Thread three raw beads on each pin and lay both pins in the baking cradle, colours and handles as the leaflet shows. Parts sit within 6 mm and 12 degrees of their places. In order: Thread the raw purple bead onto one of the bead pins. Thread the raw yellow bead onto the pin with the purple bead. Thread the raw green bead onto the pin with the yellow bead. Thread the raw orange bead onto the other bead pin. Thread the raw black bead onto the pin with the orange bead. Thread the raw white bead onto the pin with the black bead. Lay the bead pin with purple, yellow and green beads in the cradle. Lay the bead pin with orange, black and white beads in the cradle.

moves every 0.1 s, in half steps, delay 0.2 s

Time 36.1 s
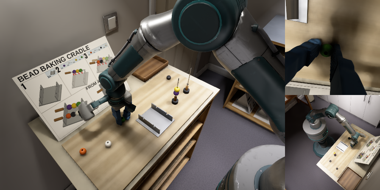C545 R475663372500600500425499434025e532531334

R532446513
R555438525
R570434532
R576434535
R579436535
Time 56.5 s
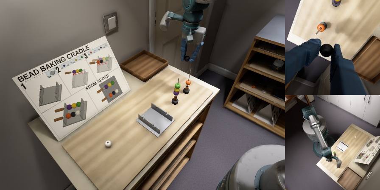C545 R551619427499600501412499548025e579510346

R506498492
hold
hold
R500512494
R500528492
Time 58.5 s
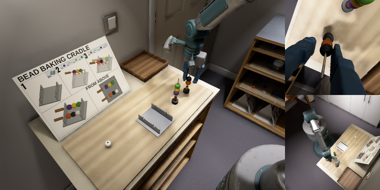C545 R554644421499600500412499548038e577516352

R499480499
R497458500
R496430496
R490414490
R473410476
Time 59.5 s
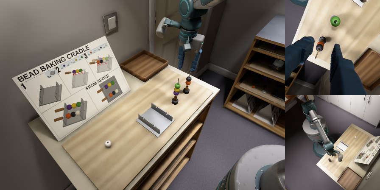C545 R542620412500600501412500548038e577506338

R422516428
R422522428
R422524428
R422524428
R422526428
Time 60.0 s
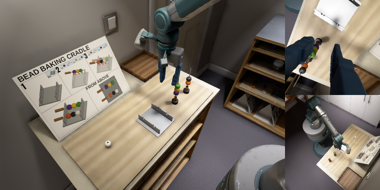C545 R521624394501600501412500548038e569505331

R423526430
R422526431
R422524431
R422526428
R422526428499500501500
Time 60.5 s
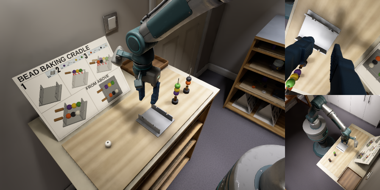C545 R499632376501600501412500548038e557507326

R423528430
R423528432
R425532434
R429538435
R437546441
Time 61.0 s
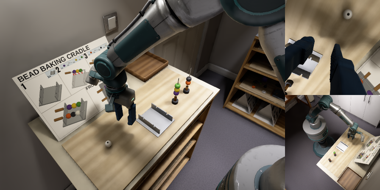C545 R477640357501600501412501548038e543514321

R447548451
R466544468
R485536484
R497520497
hold
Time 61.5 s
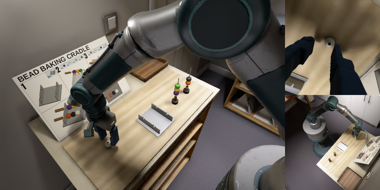C545 R463652345501600501412501548038e530523317

hold
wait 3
R501498501
hold
hold
hold
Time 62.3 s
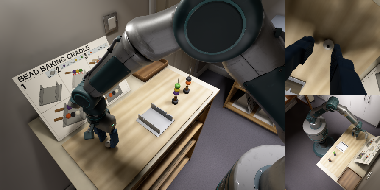C545 R463654345500600500412500548038e529525317

R500510506
R497524508
R497532506
R501530501499500501500
R504524499
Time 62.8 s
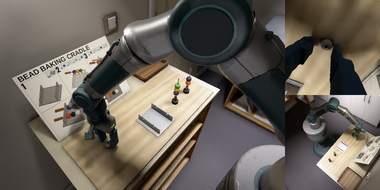C545 R462658346501600500412500548038e527527318

R504518499
R504508499
hold
hold
R501498499500500500485
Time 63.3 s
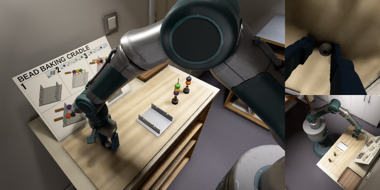C545 R462663346500600500412500548038e525530320

hold
hold
R501496501
R501494501
R503478500
R506456500
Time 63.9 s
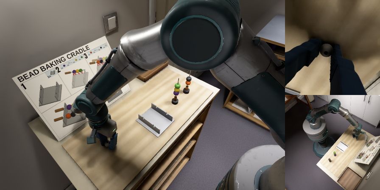C545 R462663346500600500412500548024e525530320

R515432510
R529418522
R549418539
R564428552
R574442562
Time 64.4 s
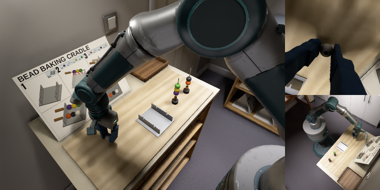C545 R465650349500600500412500548024e532522319

R577452565
R581460566
R583464568
R584466569
R584468569501502499500
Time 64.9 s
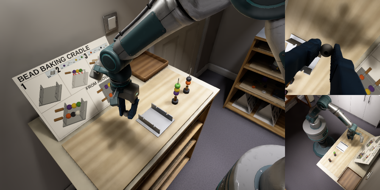C545 R484635364499600499412500548024e548511323

R584470566
R584470566
R584470569
R584470569
R584470566
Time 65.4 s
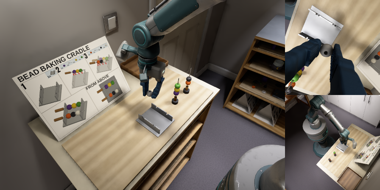C545 R507627382499600499413500549024e561506327

R583470568
R583470568
R583470568
R584472566
R583476568
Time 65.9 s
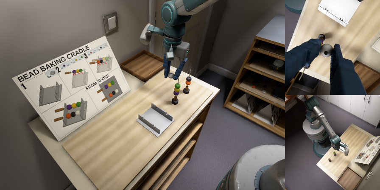C545 R530620401499600499413500549024e572504332

R580486565503500497500
R573494558
R552508539
R529518522
R510514507
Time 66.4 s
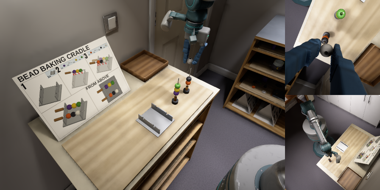C545 R551615419500600499413500549024e581506339

hold
hold
hold
hold
hold
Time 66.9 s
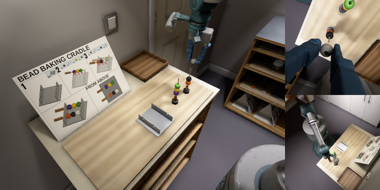C545 R555618422500600500413500549024e581507342

R501498496
R500498494
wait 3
R497510494
R494524491
R496528493
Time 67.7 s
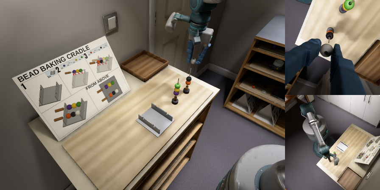C545 R555619422500600500413500549024e581507342

R499522496
R500520497
R501524496
R501538499
R501550499
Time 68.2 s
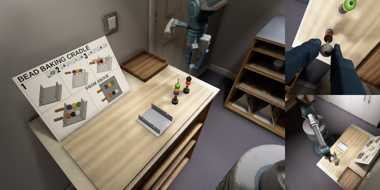C545 R554625421500600500413500549024e580509344

R500548497
R501534496
R501518496
R501508496500500500513
R501502499
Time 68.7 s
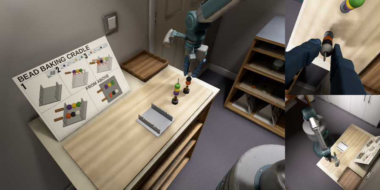C545 R554637421500600500413500549024e578513349

hold
hold
R500496497
hold
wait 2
R499478499
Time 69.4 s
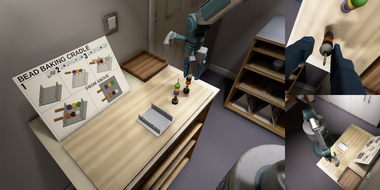C545 R554639421500600499413501549037e578514350

R497458500503500500500
R497444500511502494500
R501442499519502488500
R503442500526504481500
R503442500530506479500
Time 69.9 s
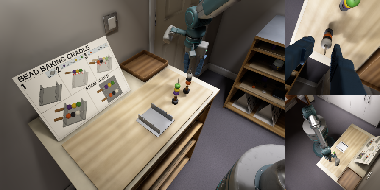C545 R554630421503600505413500549037e579511346

R500442497531504478500
R497444491531504478500
R492446486531504478500
R488452479531506478500
R482464470530506476500
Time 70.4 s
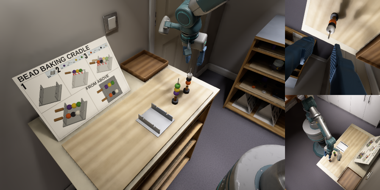C545 R553615421523592531415503553037e577503332

R475478466529506478500
R472492463530504479500
R472504463531504478500
R474514461531506478500
R472518463531506478500
